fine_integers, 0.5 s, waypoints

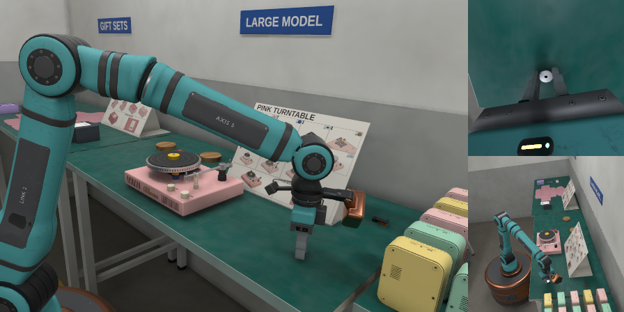R 758 -56 15, 0 0 -100, 32 95 0, 25. Base. Camera 579 -756 460, 2 95 -30, 100 -1 3
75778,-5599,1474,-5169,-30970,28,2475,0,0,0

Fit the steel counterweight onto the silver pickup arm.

75005,-3958,4497,-4271,-31093,20,147,16,5,0
